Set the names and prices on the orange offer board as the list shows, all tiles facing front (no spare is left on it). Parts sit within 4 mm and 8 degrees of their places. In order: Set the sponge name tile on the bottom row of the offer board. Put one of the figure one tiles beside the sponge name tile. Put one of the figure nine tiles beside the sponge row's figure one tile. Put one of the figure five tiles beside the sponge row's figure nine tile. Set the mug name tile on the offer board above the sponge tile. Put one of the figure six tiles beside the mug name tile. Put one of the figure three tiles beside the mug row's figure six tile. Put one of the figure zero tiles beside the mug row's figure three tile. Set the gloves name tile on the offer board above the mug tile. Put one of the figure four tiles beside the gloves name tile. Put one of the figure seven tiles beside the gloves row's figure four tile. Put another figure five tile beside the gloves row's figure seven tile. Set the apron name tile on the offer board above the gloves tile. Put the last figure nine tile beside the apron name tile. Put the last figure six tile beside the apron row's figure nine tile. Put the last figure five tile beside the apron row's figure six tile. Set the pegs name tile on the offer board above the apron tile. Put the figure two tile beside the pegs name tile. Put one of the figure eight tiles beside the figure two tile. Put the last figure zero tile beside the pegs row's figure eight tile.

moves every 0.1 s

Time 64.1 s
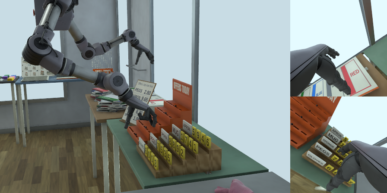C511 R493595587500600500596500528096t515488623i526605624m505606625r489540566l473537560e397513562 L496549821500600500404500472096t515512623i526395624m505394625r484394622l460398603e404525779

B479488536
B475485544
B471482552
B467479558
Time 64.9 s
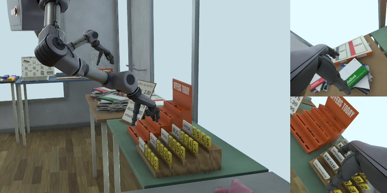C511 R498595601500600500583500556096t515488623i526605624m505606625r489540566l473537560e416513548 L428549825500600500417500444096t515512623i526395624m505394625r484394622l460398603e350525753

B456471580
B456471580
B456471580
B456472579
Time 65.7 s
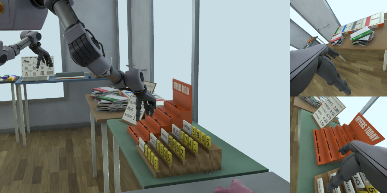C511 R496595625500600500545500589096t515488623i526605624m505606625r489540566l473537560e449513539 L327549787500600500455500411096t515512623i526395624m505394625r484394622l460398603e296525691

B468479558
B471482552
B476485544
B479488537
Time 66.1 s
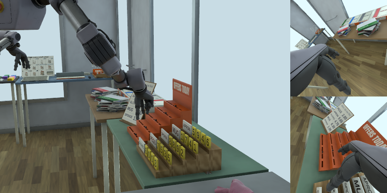C511 R494595632500600500530500595096t515488623i526605624m505606625r489540566l473537560e461513540 L300549765500600500470500405096t515512623i526395624m505394625r484394622l460398603e285525665

B484491528
B489494519
B494497511
hold
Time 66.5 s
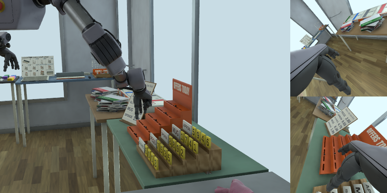C511 R492595635500600500524500597096t515488623i526605624m505606625r489540566l473537560e465513540 L291549755500600500476500403096t515512623i526395624m505394625r484394622l460398603e282525654

hold
hold
hold
hold
hold
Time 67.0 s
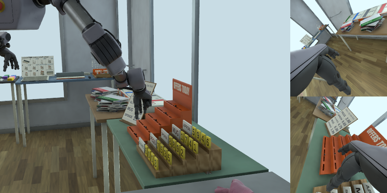C511 R492595635500600500524500597096t515488623i526605624m505606625r489540566l473537560e465513541 L290549755500600500476500403096t515512623i526395624m505394625r484394622l460398603e282525655

R497501498499503500500t500503501i500497501m500497500
R494501496498506500500t500507501i499493501m500493500
R491501494497509500500t500510501i499490501m500490500
R490501492497512499500t500511501i499490500m500489500
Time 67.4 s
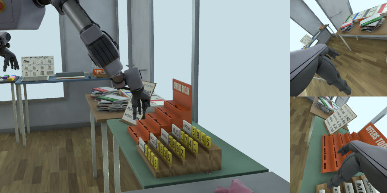C511 R490595633500600497532503595090t515494624i525598626m505600625r489540566l473537560e462515539 L291549755500600500476500403096t515512623i526395624m505394625r484394622l460398603e282525655

R490499492498515498500t500510500i499490500m500489500
R490496492498517497500t500511500i499490500m500489500
R492494492499518496500t500511500i499489500m500489500
R494492492500518495500t500511500i499490500m500489500
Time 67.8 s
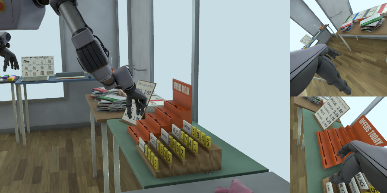C511 R486593630503600494554503584064t515507624i524585626m505586625r489540566l473537560e453519536 L290549755500600500476500403096t515512623i526395624m505394625r484394622l460398603e282525654

R495490492502517495500t500511500i499490500m500489500
R496489493503517495500t500510500i499489500m500488500
R497488494504517495500t500509500i499489500m500489500
R498486494504517494500t500509500i499494500m500495500
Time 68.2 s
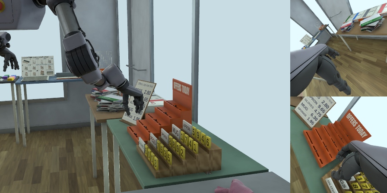C511 R484588627509600497575495566038t515519625i523572626m505572625r489540566l473537560e444522534 L290549755500600500476500403096t515512623i526395624m505394625r484394622l460398603e282525654

R499485493505516493500t500503500i500496500m500496500
R499485493506516493500t500504500
R499484493506516493500t500504499i500496499m500496499r500500499l500500499
R499483494507515493500t500501500i500499500m500499500l500501500
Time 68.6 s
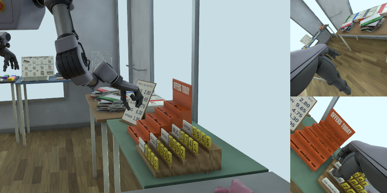C511 R484581624520598502588481545028t515525625i522568626m505568625r489540566l473537560e435524533 L290549755500600500476500403096t515512623i526395624m505394625r484394622l460398603e282525654

R499483494507513494500t500501500
R499485494506511495500t500499500
R499489496504508496500i500501500r500500501
R499493497503506497500l500499500
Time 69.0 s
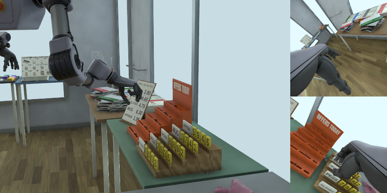C511 R484575621528596507592471527027t515525624i522568626m505568625r489540566l473538560e430525532 L290549755500600500476500403096t515512623i526395624m505394625r484394622l460398603e282525654

R500496498502503498500
hold
hold
hold
hold
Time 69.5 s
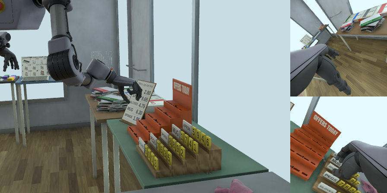C511 R484573621530595508592469524028t515525624i522569626m505568625r489540566l473537560e429525532 L290549755500600500476500403096t515512623i526395624m505394625r484394622l460398603e282525654

R503496499
R507494499
R513501497
R519512495500500501500
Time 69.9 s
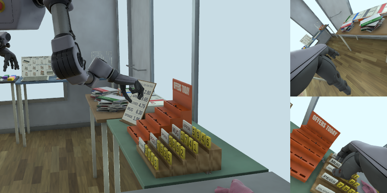C511 R487573620530595508592469524028t515525624i522569626m505568625r489540566l473537560e434523531 L290549755500600500476500403096t515512623i526395624m505394625r484394622l460398603e282525654

R526522493501500502500
R532528493502500504500
R536531491503500505500
R538533490503500506500
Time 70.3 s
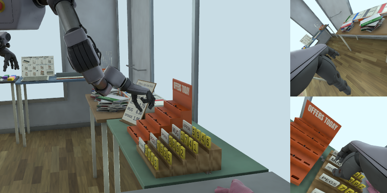C511 R499583618525596510593473524028t515525624i522569626m505568625r489540566l473537560e449517531 L290549755500600500476500403096t515512623i526395624m505394625r484394622l460398603e282525654

R538534490503500506500
R539534491503500506500
R535532492
R527529493501500502500
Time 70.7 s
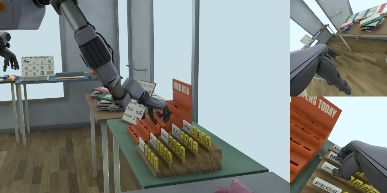C511 R517599613517598514595480523028t515525624i522569626m505568625r489540566l473537560e457516536 L291549755500600500476500403096t515512623i526395624m505394625r484394622l460398603e282525654

R515528496
R506526498
R501520500
R500513500
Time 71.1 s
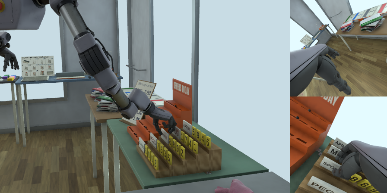C511 R521611612515598515596481523028t515525624i522569626m505568625r489540566l473537560e454522543 L290549755500600500476500403096t515512623i526395624m505394625r484394622l460398603e282525654

R500506500
hold
hold
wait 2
R499500500t500503500i500496500m500496500
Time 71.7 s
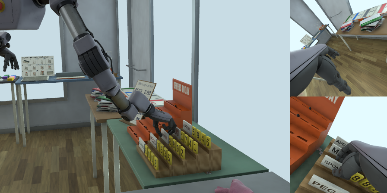C511 R521612612516598515596481523028t515525624i522569626m505568625r489540566l473537560e454523544 L290549755500600500476500403096t515512623i526395624m505394625r484394622l460398603e282525654

Rt500504500i499494500m500495500
Rt500504500m500495500
Rt500504500i499494500m500495500
Rt500504500i499494500m500495500
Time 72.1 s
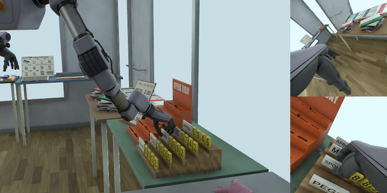C511 R521612612516598515596481523016t515530624i522561626m505562625r489540566l473537560e454523544 L290549755500600500476500403096t515512623i526395624m505394625r484394622l460398603e282525654

Ri499494500m500495500
Rt500504501i499493500m500495500
Rt500504500i499493500m500495500
Rt500505500i499494499m500495500
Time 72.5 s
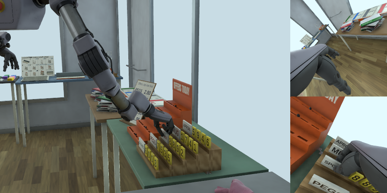C511 R521612612516598515596481523007t515534625i521555626m505556626r489540566l473537560e454523544 L290549755500600500476500403096t515512623i526395624m505394625r484394622l460398603e282525654

Rt500506500m500494500
R499499500t501510497i499494498m500496498r500500499
Rt503526489i499486494m500490493r500500497l500500498
R500494500t505540478i498478489m500483488l500500497
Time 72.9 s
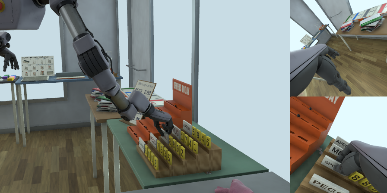C511 R521612612516598515596481523001t515536624i521553626m505553625r489540565l473537559e453523544 L290549755500600500476500403096t515512623i526395624m505394625r484394622l460398603e282525654

R500487501t506541475i498476487m500481487r500500497
R499480503t507541476i498475488m500480488r500500497l500500497
R495477509500499499500i498475487r500500497
R487481520500499498500r500500497l500500498
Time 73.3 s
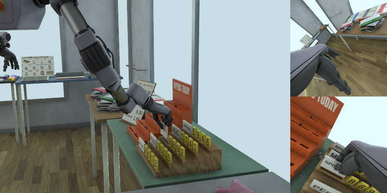C511 R519603615517597515595480523000t514537624i521553626m505553625r489540561l473537555e456519540 L291549755500600500476500403096t515512623i526395624m505394625r484394622l460398603e282525654

R480488530500500497500i498474487r500500497l500500498
R475494539500500495500
R472497544501500492500r500501497l500501498
R470499545501500490500
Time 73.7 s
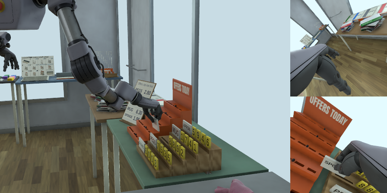C511 R508600633526595516593471523000t514537624i521552626m505553625r488541558l473538553e446529548 L290549755500600500476500403096t515512623i526395624m505394625r484394622l460398603e282525654

R470501544501499489500
R471504544502499488500r500501499l500501499
R471506544502499487500
R471509544502499488500
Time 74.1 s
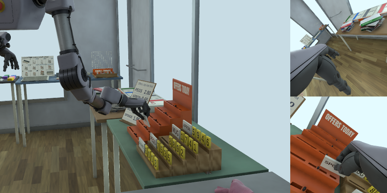C511 R496602652543588518586454523000t514537624i521552626m505553625r488542556l473539552e430539565 L290549755500600500476500403096t515512623i526395624m505394625r484394622l460398603e282525654

R471511544502499489500r500501499l500501499
R471513544502499489500
R472514543501499491500
R474514540501499494500
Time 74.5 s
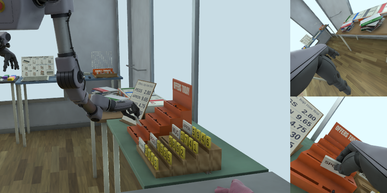C511 R483608671556580520577441523000t514537624i521552626m505553625r488543556l472540551e421542586 L290549755500600500476500403096t515512623i526395624m505394625r484394622l460398603e282525654

R478513535501499496500
R483513527500500498500
R487514521
R493513512
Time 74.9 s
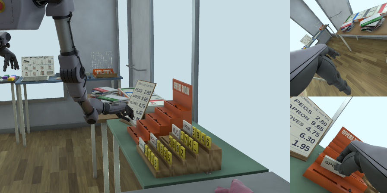C511 R476613683559578520575438522000t514537624i521552626m505553625r488543556l472540551e420539605 L290549755500600500476500403096t515512623i526395624m505394625r484394622l460398603e282525654

R497511504
R500506499
hold
hold
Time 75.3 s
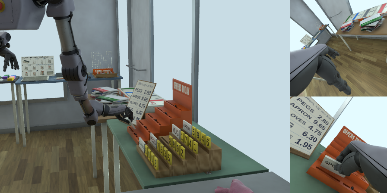C511 R476615683558579520575438522000t514537624i521552626m505553625r488543556l472540551e421538610 L290549755500600500476500403096t515512623i526395624m505394625r484394622l460398603e282525654

R500501500
hold
hold
hold
R498502500502498500500
